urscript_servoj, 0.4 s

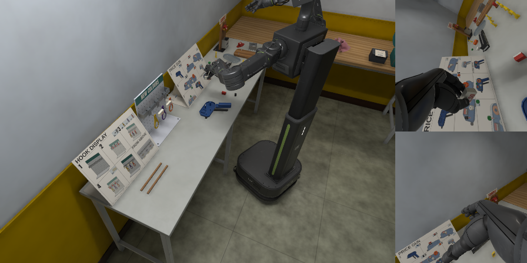R joints 120 45 -83 134 -112 70 -36, 432 -7 554, 27 79 -54, 93 -37 -8, 81, tips 13 -10 103, 18 89 104, 3 90 105, -11 90 102, -24 88 86. L joints 95 101 -120 135 31 -30 19, 411 347 220, 37 24 -90, -77 61 -16, 7, tips 13 -29 104, 20 -49 105, 5 -49 104, -9 -36 47, -18 -35 43. Torso joints 821. Base. Camera -675 1319 1154, 55 -45 -70, -63 -77 0
servoj([2.1006, 0.7873, -1.4443, 2.3335, -1.9485, 1.2191, -0.6201]) # right
rq_move(0) # right
set_thumb([0.013, -0.010, 0.103]) # right
set_index([0.018, 0.089, 0.104]) # right
set_middle([0.003, 0.090, 0.105]) # right
set_ring([-0.011, 0.090, 0.102]) # right
set_little([-0.024, 0.088, 0.086]) # right
servoj([1.6567, 1.7636, -2.0977, 2.3507, 0.5462, -0.5185, 0.3307]) # left
rq_move(233) # left
set_thumb([0.013, -0.029, 0.104]) # left
set_index([0.020, -0.049, 0.105]) # left
set_middle([0.005, -0.049, 0.104]) # left
set_ring([-0.009, -0.036, 0.047]) # left
set_little([-0.018, -0.035, 0.043]) # left
set_torso([0.821])
set_base([0.000, 0.000, 0.0000])

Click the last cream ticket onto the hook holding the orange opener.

servoj([2.1005, 0.7864, -1.4449, 2.3328, -1.9490, 1.2197, -0.6200]) # right
servoj([1.6645, 1.9207, -1.9621, 2.3252, 0.6229, -0.7003, 0.3968]) # left
rq_move(255) # left
set_thumb([0.014, -0.041, 0.100]) # left
set_index([0.019, -0.043, 0.103]) # left
set_middle([0.005, -0.045, 0.103]) # left
set_ring([-0.009, -0.035, 0.047]) # left
